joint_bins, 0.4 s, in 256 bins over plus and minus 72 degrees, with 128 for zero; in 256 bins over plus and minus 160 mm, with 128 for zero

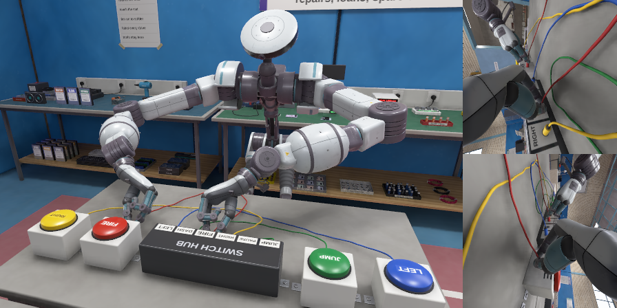R joints 101 58 -69 91 104 -30 -91, 913 -277 47, 78 4 -63, 0 100 7, 0, tips 23 44 153, 25 69 155, 9 54 87. L joints 122 34 -99 94 49 -25 -21, 913 -32 48, 78 0 -62, 0 100 0, 0, tips 23 -45 153, 25 -69 155, 9 -54 89. Torso joints 287. Camera 1619 204 567, -90 -23 -36, -25 97 0

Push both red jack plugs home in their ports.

128 126 129 125 129 127 126 0 128 128 128 128 128 128 128 128 128 129 127 127 125 131 130 126 0 128 128 128 128 128 128 128 128 128 128
